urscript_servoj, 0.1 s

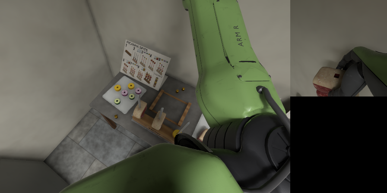R joints 98 21 38 -85 23, 741 -398 853, 34 17 -92, 76 -63 16, 48, tips 15 12 125, 21 75 126, 4 75 125, -13 75 121. Torso joints 937. Base. Camera 112 -27 955, 45 -20 -87, -40 -92 0
servoj([1.7077, 0.3625, 0.6555, -1.4775, 0.4005])
rq_move(129)
set_thumb([0.015, 0.012, 0.125])
set_index([0.021, 0.075, 0.126])
set_middle([0.004, 0.075, 0.125])
set_ring([-0.013, 0.075, 0.121])
set_torso([0.937])
set_base([0.000, 0.000, 0.0000])

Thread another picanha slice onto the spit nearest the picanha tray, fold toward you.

servoj([1.8209, 0.3530, 0.6645, -1.5954, 0.3678])
rq_move(169)
set_thumb([0.016, 0.027, 0.123])
set_index([0.021, 0.068, 0.124])
set_middle([0.004, 0.071, 0.124])
set_ring([-0.013, 0.073, 0.121])
set_base([0.000, 0.000, 0.0002])
